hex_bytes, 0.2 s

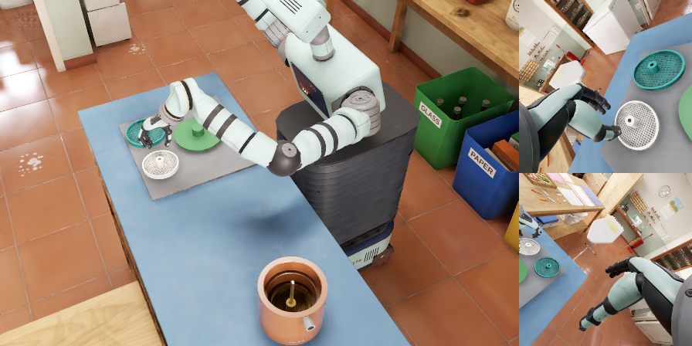R -285 707 1427, 0 100 0, -88 0 -47, 81, tips 13 -10 103, 18 89 104, 3 90 105. L -283 1021 1071, 1 100 0, 100 -1 -3, 33, tips 13 -17 104, 18 -62 105, 3 -62 105. Base. Camera 1126, 0 73 68, 100 1 0

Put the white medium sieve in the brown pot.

8008008008008008000008008008008008008008008008008687AA8F980280881C964800800800800800800800800800800800800
